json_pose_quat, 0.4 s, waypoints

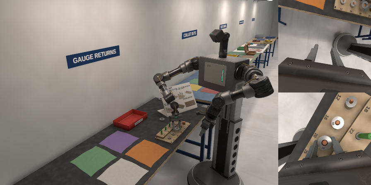R 409 -137 39, 14 35 -93, 92 -38 0, 44. L 503 233 212, 12 -32 -94, -94 -35 0, 42. Base. Camera 1478 1082 985, -47 -81 -34, -86 51 -5
{"right": {"position": [0.409, -0.137, 0.039], "rotation": [0.108, -0.816, -0.545, -0.159], "gripper": 0.044}, "left": {"position": [0.503, 0.233, 0.212], "rotation": [0.099, 0.808, -0.563, 0.141], "gripper": 0.042}, "base": [0.000, 0.000, 0.000]}

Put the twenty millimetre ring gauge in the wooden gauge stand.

{"right": {"position": [0.408, -0.138, 0.031], "rotation": [0.108, -0.816, -0.545, -0.158], "gripper": 0.037}, "left": {"position": [0.502, 0.233, 0.213]}, "base": [0.000, 0.000, -0.001]}
